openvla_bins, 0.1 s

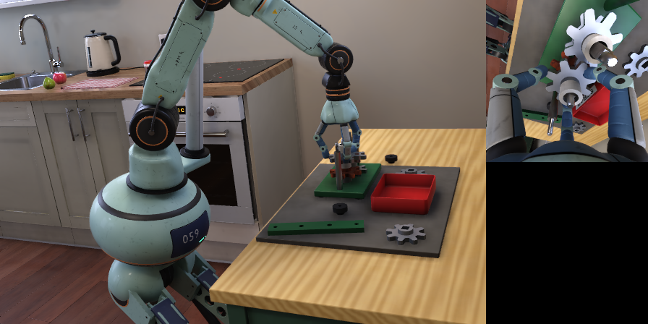R 259 -21 1490, 12 94 31, 91 3 -42, 59, tips 0 -42 146, 31 18 146, -31 18 146. Base. Camera 587, -12 -94 -31

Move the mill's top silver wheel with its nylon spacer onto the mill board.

127 119 125 128 128 128 80 128 128 128 128 128 128 128 128 128 128 128 128
